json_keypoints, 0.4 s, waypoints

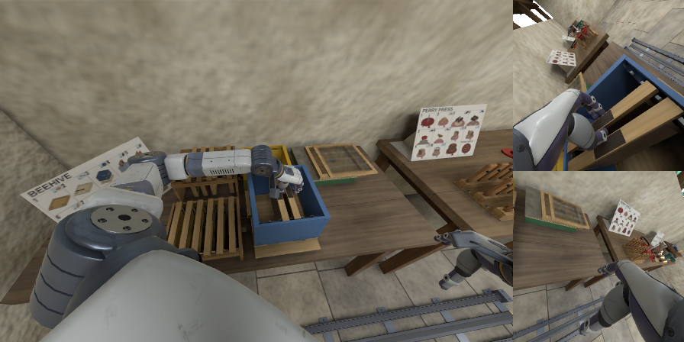R 481 -240 304, 0 0 -100, 100 0 0, 96, tips 15 -12 123, 24 106 124, 7 107 125, -10 40 66, -22 39 60. L 523 182 210, 15 7 -99, -69 72 -5, 25, tips 15 -28 123, 24 -67 126, 7 -67 126, -10 -43 56, -22 -42 51. Base. Head 36 46. Camera 116 46 742, 57 40 -72, 58 -81 0
{"right": {"points": [480.4, -240.6, 423.9, 422.6, -240.1, 303.8, 538.6, -240.3, 304.0], "thumb": [15.1, -12.0, 122.8], "index": [24.1, 105.7, 124.3], "middle": [6.7, 106.6, 125.2], "ring": [-10.2, 40.1, 65.6], "little": [-21.7, 38.7, 59.8]}, "left": {"points": [505.1, 173.3, 328.0, 507.9, 198.0, 208.5, 539.0, 165.9, 211.0], "thumb": [14.7, -27.5, 123.3], "index": [24.1, -67.1, 126.2], "middle": [6.7, -67.4, 125.8], "ring": [-9.8, -42.9, 55.7], "little": [-22.0, -41.5, 51.1]}, "base": [0.0, 0.0, 0.000], "head": [0.620, 0.801]}

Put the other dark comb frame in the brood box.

{"right": {"points": [480.0, -240.2, 424.2, 422.3, -239.7, 304.0, 538.3, -239.9, 304.3], "thumb": [15.2, -11.4, 123.1], "index": [24.1, 106.0, 124.2], "middle": [6.6, 106.8, 125.1], "ring": [-10.2, 40.2, 65.8], "little": [-21.4, 38.7, 59.8]}, "left": {"points": [504.5, 175.6, 351.2, 504.5, 203.2, 231.5, 541.0, 165.4, 234.4], "thumb": [14.8, -19.4, 124.7], "index": [24.1, -67.2, 126.1], "middle": [6.7, -67.7, 125.9], "ring": [-9.9, -42.6, 55.6], "little": [-21.4, -41.1, 51.3]}, "base": [0.1, -0.2, 0.000], "head": [0.617, 0.801]}
